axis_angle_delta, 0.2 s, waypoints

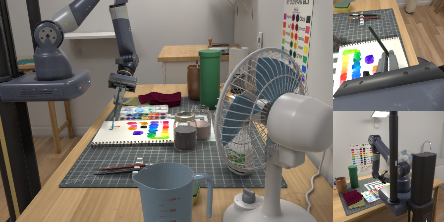R 334 -77 131, -11 -79 -60, -97 -4 23, 7. Base. Camera 634 -1318 488, -8 95 -31, 100 7 -4

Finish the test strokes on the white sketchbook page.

position: 1.7 0.1 -0.1; rotation: 0.28 -0.95 0.14 1.0; gripper: 0.0
base: 0.0 0.0 0.0
